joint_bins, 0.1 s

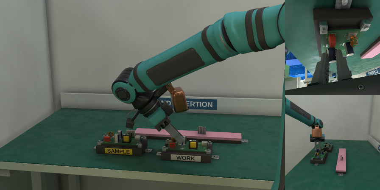R joints -76 -7 123 -27 96 142, 248 348 66, 32 -57 -75, 87 48 0, 14. Camera -851 -83 491, 87 44 -24, 44 -90 -2

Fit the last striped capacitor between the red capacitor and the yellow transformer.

128 128 129 128 127 128 0
